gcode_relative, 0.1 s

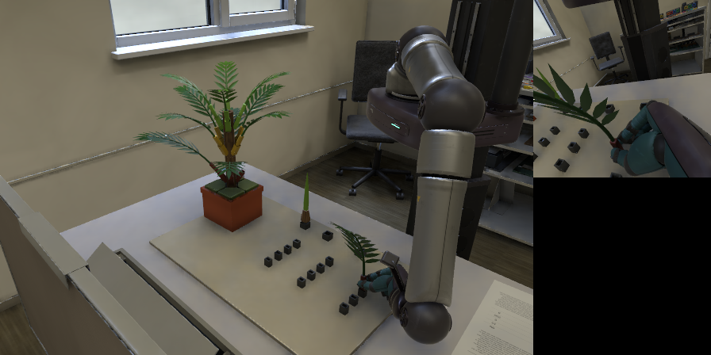R 275 243 55, 39 -72 -57, -86 -51 5, 0, tips 15 35 125, 16 54 126, 6 43 66, -10 41 59, -21 40 53. Base. Camera 666 879 673, -22 -86 -45, -97 25 -1

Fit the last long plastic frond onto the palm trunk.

G91 G1 X0.6 Y0.1 Z7.7
